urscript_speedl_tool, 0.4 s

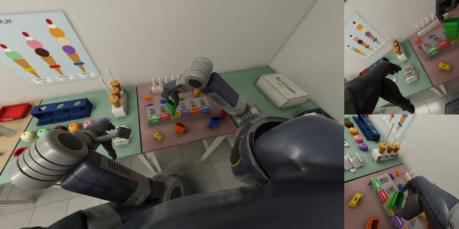R -5 410 361, 1 100 -1, -63 1 78, 28, tips 15 16 124, 15 74 125, 6 44 65, -10 41 57, -21 40 53. L -217 397 160, 0 100 0, 36 0 -93, 96, tips 15 12 123, 21 -106 124, 4 -106 125, -13 -107 122, -28 -104 102. Base. Camera 1421, 0 82 57, 100 0 0

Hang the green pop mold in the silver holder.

speedl(in_tool([0.130, 0.166, -0.001, -0.01, 0.00, 0.85]), a=5) # right
rq_move(221) # right
set_thumb([0.000, 0.000, 0.000]) # right
set_index([0.000, 0.000, 0.000]) # right
set_middle([0.000, 0.003, -0.006]) # right
set_ring([-0.002, 0.002, -0.002]) # right
set_little([0.000, 0.000, 0.000]) # right
speedl(in_tool([-0.001, -0.001, 0.000, 0.00, 0.00, 0.00]), a=5) # left
rq_move(0) # left
set_thumb([0.000, 0.000, 0.000]) # left
set_index([0.000, 0.000, 0.000]) # left
set_middle([0.000, 0.000, 0.000]) # left
set_ring([0.000, 0.000, 0.000]) # left
set_little([0.000, 0.000, 0.000]) # left
set_base([0.000, 0.000, 0.000])
